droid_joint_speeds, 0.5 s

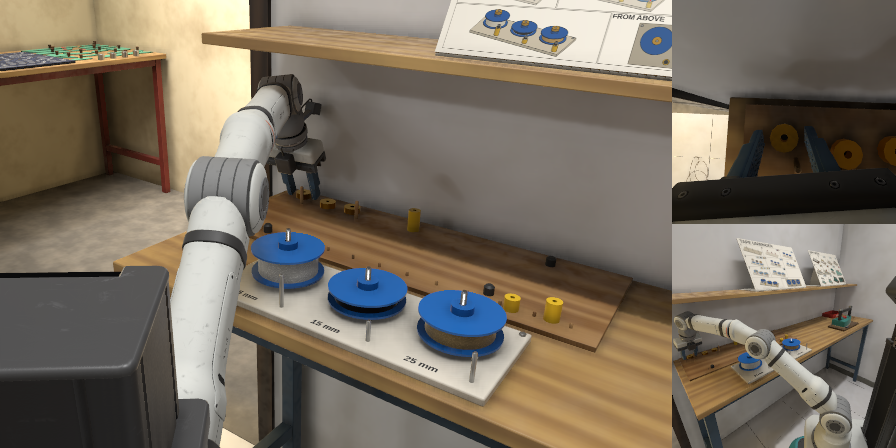R joints 11 44 42 -9 72 22, 795 -173 18, 33 -21 -92, -53 -85 0, 46. Torso joints 121. Base. Camera -397 -123 438, 92 -9 -38, -9 -100 3

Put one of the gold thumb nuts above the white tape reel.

[0.00, 0.00, -0.01, 0.00, 0.00, 0.00, 0.82, 0.000, 0.000, 0.000, 0.000]
